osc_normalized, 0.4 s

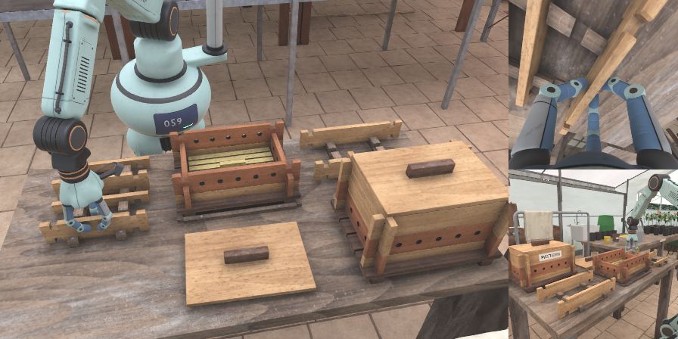R 419 -327 56, 0 1 -100, 96 -29 -1, 20, tips 0 -18 147, 15 10 147, -15 9 147. Base. Camera 1187 -293 775, -68 35 -64, 46 89 -1

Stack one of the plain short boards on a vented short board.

[0.000, 0.000, 0.011, 0.000, 0.000, 0.000, 1.00, 0.000, 0.059, -0.013, -0.070, -0.040, -0.023, 0.038, -0.020, -0.023, 0.000, 0.000, 0.000]
